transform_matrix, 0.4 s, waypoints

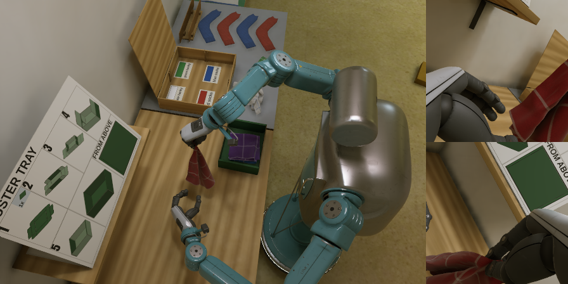R 554 113 370, 5 -15 -99, 93 38 -1, 0, tips 13 45 123, 22 50 126, 2 48 127. L 543 224 195, -14 -94 -31, -99 14 0, 33, tips 16 -23 124, 21 -71 125, 4 -71 125. Base. Camera 360 612 1256, 13 -50 -85, -97 -25 0
right matrix: -0.373 0.927 0.049 0.554 0.915 0.376 -0.148 0.113 -0.155 -0.010 -0.988 0.370; gripper: 0.000; thumb: 0.013 0.045 0.123; index: 0.022 0.050 0.126; middle: 0.002 0.048 0.127
left matrix: -0.046 -0.990 -0.136 0.543 -0.306 0.144 -0.941 0.224 0.951 -0.002 -0.309 0.195; gripper: 0.033; thumb: 0.016 -0.023 0.124; index: 0.021 -0.071 0.125; middle: 0.004 -0.071 0.125
base: 0.000 0.000 0.000

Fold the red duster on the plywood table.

right matrix: -0.567 0.819 0.090 0.551 0.803 0.573 -0.162 0.109 -0.185 -0.019 -0.983 0.370; thumb: 0.019 0.070 0.110; index: 0.019 0.031 0.116; middle: 0.005 0.037 0.120
left matrix: -0.047 -0.990 -0.137 0.536 -0.320 0.144 -0.936 0.225 0.946 0.000 -0.324 0.196
base: -0.001 0.000 0.000
